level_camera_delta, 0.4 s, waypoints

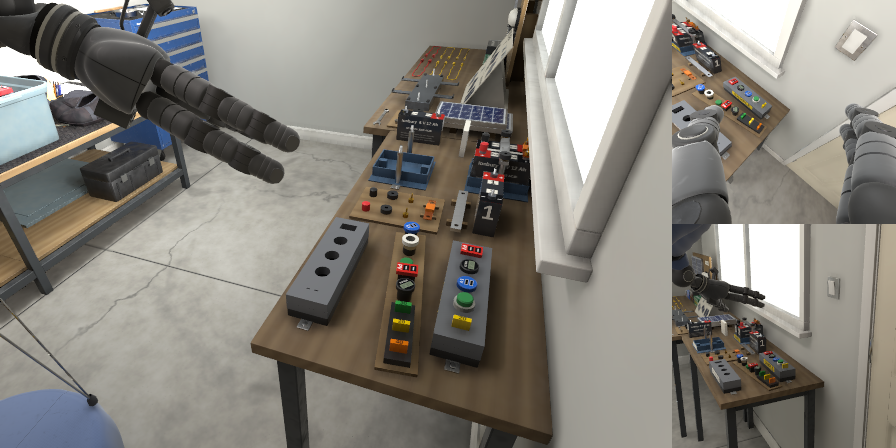R -75 175 413, 86 50 5, 21 -28 -94, 152, tips 0 -92 177, 15 90 178, -15 90 178. Base. Camera 585, 0 56 83, 100 0 0

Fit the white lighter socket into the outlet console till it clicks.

R500500501500500500500i500500500m500500500 B548519627
